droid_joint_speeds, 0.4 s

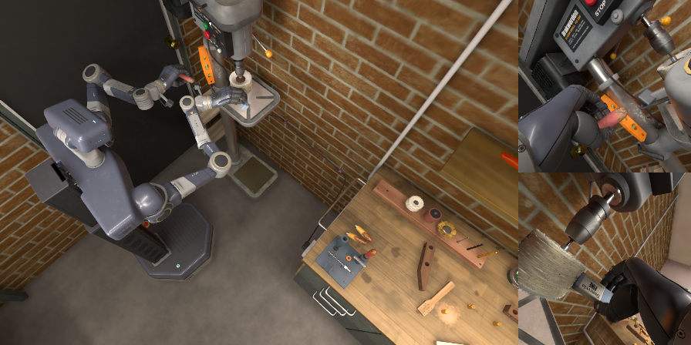R joints -3 80 -74 71 -20 -104 76, 655 -41 236, 67 -46 -58, 51 -28 81, 24, tips 15 27 124, 20 66 125, 4 66 124, -12 66 121, -28 64 109. L joints 55 96 -75 125 22 -87 80, 537 215 262, 69 16 -71, -69 -16 -71, 18, tips 15 -30 124, 21 -62 125, 4 -63 125, -12 -61 122, -28 -60 110. Torso joints 521. Base. Camera 126 -747 1295, 29 33 -90, 73 -68 -1

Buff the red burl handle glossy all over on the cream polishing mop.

[0.14, -0.06, -0.02, 0.23, -0.03, -0.07, -0.03, 0.90, 0.000, 0.000, 0.000, 0.000, 0.000, 0.000, 0.000, 0.000, 0.000, 0.000, 0.000, 0.000, 0.000, 0.000, 0.000, 0.00, 0.00, 0.01, 0.01, 0.00, -0.01, 0.00, 0.97, 0.000, 0.000, 0.000, 0.000, 0.000, 0.000, 0.000, 0.000, 0.000, 0.000, 0.000, 0.000, 0.000, 0.000, 0.000, 0.000, 0.000, 0.000, 0.000]
